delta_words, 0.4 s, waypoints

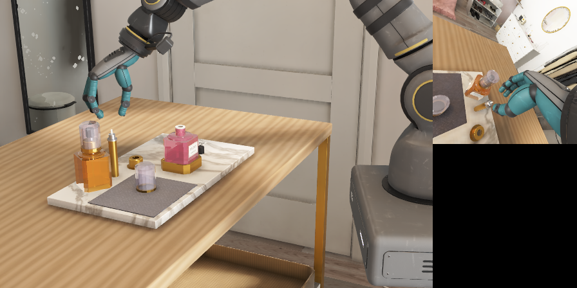R -194 337 1135, 0 100 0, -98 0 -18, 26, tips 13 20 105, 20 58 105, 5 58 105. Camera 1298, -1 33 94, 100 2 0

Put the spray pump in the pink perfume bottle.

R left 1 down 18 tipaway 0 open 1t500500500i500500500m500500500
